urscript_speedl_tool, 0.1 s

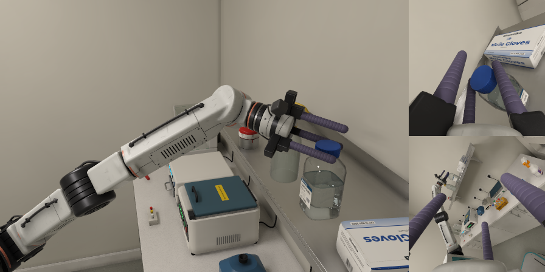R -453 567 105, 93 7 35, 32 26 -91, 116. L 260 332 655, 85 16 -50, -51 50 -71, 57. Camera 2014, -1 43 90, 100 2 0

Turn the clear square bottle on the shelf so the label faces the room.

speedl(in_tool([0.000, 0.000, 0.000, 0.00, 0.00, 0.00]), a=5) # right
rq_move(0) # right
speedl(in_tool([0.000, 0.000, 0.000, 0.00, 0.00, 0.00]), a=5) # left
rq_move(143) # left
